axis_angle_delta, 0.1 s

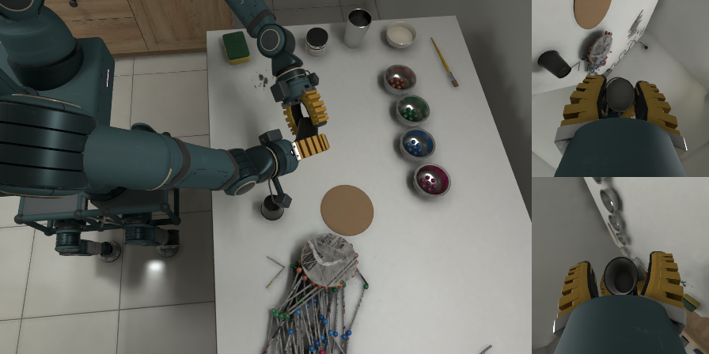R 651 -178 190, 78 40 -47, -56 13 -82, 67. L 662 -122 193, 30 -89 -34, 56 -12 82, 38. Camera 527 -518 896, 4 37 -93, 100 -9 1

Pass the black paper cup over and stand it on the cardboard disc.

right position: 0.2 0.1 0.0; rotation: -0.37 -0.43 -0.82 0.2; gripper: 6.6
left position: 0.0 0.0 0.0; gripper: 3.6
